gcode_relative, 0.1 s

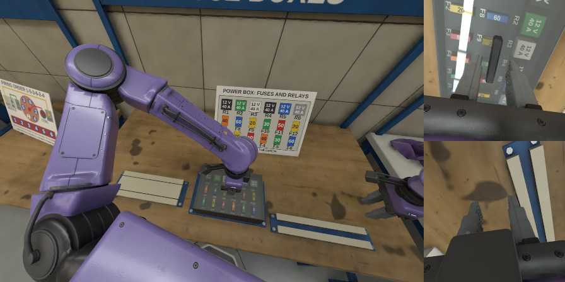R 443 -388 115, 0 0 -100, -100 -4 0, 38. L 345 47 105, 0 0 -100, 97 23 0, 34. Base. Head 22 51. Camera 121 29 625, 58 24 -78, 38 -92 0

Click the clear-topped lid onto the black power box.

T2 G91 G1 X9.2 Y23.0 Z9.4
